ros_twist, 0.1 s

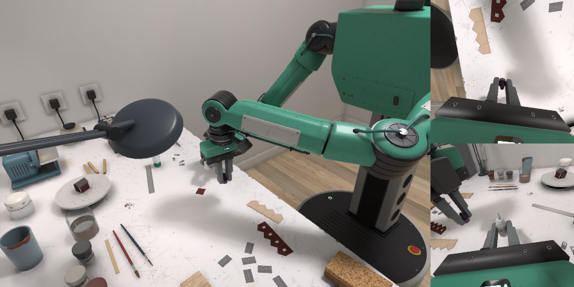R 653 -193 76, 84 31 -44, 36 -93 1, 20. L 661 -89 85, 0 0 -100, 99 -14 0, 16. Camera 998 427 560, -45 -74 -51, -83 55 -7

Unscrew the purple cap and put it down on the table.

right_twist: {linear: {x: 0.117, y: -0.191, z: -0.022}, angular: {x: 0.00, y: 0.00, z: 0.00}}
right_gripper: {position: 0.009}
left_twist: {linear: {x: 0.007, y: 0.010, z: -0.144}, angular: {x: 0.00, y: 0.02, z: -0.07}}
left_gripper: {position: 0.007}
